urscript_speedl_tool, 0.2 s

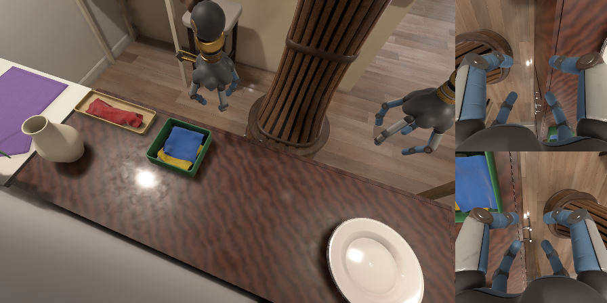R -31 584 530, 3 100 8, 92 -6 40, 71, tips 0 -46 179, 45 0 179, 0 45 179, -45 0 179. L 548 579 368, -7 100 -3, 39 0 -92, 99, tips 0 59 179, 59 0 179, 0 -59 179, -59 0 179. Base. Camera 745, 2 88 47, 100 -2 0

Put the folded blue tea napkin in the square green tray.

speedl(in_tool([0.019, 0.072, 0.000, 0.13, -0.09, 0.00]), a=5) # right
rq_move(150) # right
set_thumb([0.000, -0.014, 0.000]) # right
set_index([0.013, 0.000, 0.000]) # right
set_middle([0.000, 0.013, 0.000]) # right
set_ring([-0.013, 0.000, 0.000]) # right
speedl(in_tool([0.000, 0.000, 0.000, 0.00, 0.00, 0.00]), a=5) # left
rq_move(126) # left
set_thumb([0.000, 0.000, 0.000]) # left
set_index([0.000, 0.000, 0.000]) # left
set_middle([0.000, 0.000, 0.000]) # left
set_ring([0.000, 0.000, 0.000]) # left
set_base([0.000, 0.000, 0.00])
